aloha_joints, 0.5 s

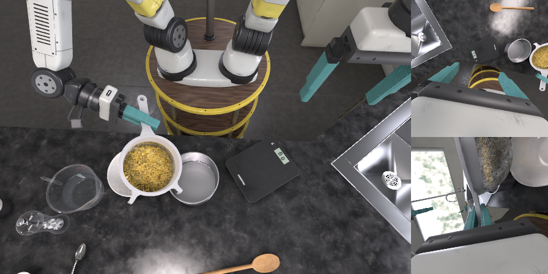R joints 28 11 -3 125 57 77 -55, 468 -140 205, 22 89 -40, -2 -41 -91, 10. L joints -4 7 -6 70 -9 102 -4, 500 246 424, 0 0 -100, 0 -100 0, 110. Camera 734 11 727, -41 -1 -91, -5 100 1
[-0.063, 0.123, -0.108, 1.223, -0.150, 1.785, -0.076, 1.00, 0.495, 0.199, -0.047, 2.189, 0.993, 1.339, -0.961, 0.09]

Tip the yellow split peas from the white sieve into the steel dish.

[-0.063, 0.123, -0.108, 1.223, -0.150, 1.785, -0.076, 1.00, 0.430, 0.130, -0.027, 2.161, 0.888, 1.224, -0.883, 0.00]
